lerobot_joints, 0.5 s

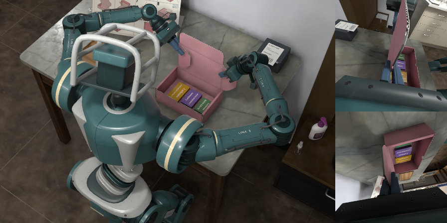R joints 86 46 -89 90 -63 61 -51, 513 -114 178, 3 63 -77, -100 5 1, 3. L joints 82 43 -87 84 135 -58 -70, 519 81 191, -5 -82 -58, -100 6 0, 6. Torso joints 348. Base. Camera -570 -594 1569, 48 33 -82, 55 -83 -1
{"right_j1.pos": 86.2, "right_j2.pos": 46.4, "right_j3.pos": -88.9, "right_j4.pos": 90.4, "right_j5.pos": -62.8, "right_j6.pos": 61.2, "right_j7.pos": -51.1, "right_grip.pos": 2, "left_j1.pos": 82.1, "left_j2.pos": 43.5, "left_j3.pos": -87.4, "left_j4.pos": 83.5, "left_j5.pos": 134.8, "left_j6.pos": -58.4, "left_j7.pos": -69.6, "left_grip.pos": 5, "t1.pos": 348.1, "forward.pos": 0.0, "left.pos": 0.0, "turn_left.pos": 0.0}

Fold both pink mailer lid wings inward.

{"right_j1.pos": 86.3, "right_j2.pos": 46.7, "right_j3.pos": -88.9, "right_j4.pos": 90.2, "right_j5.pos": -62.8, "right_j6.pos": 61.8, "right_j7.pos": -51.3, "right_grip.pos": 14, "left_j1.pos": 81.8, "left_j2.pos": 43.3, "left_j3.pos": -87.6, "left_j4.pos": 83.8, "left_j5.pos": 134.4, "left_j6.pos": -57.6, "left_j7.pos": -69.3, "left_grip.pos": 0, "t1.pos": 348.0, "forward.pos": 0.0, "left.pos": 0.0, "turn_left.pos": 0.0}
